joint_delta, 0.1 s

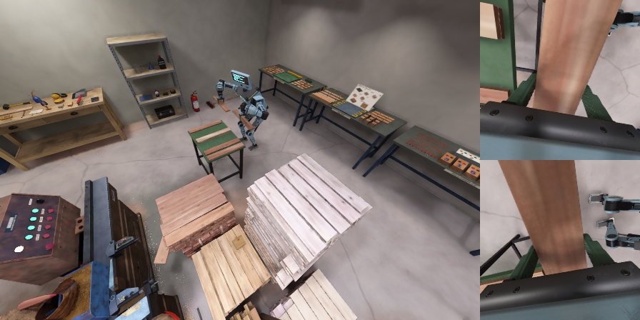R joints 140 47 -94 114 104 -93 -23, 463 -203 178, 0 -1 -100, -100 0 0, 76. L joints 123 79 -71 130 -77 104 -37, 372 355 179, 1 -1 -100, -100 0 -1, 76. Torso joints 320. Base. Camera 1360 2049 1490, -33 -58 -74, -88 48 1

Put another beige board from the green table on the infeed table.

R500502501500501499498490 L502497501500502502504490 B528475474
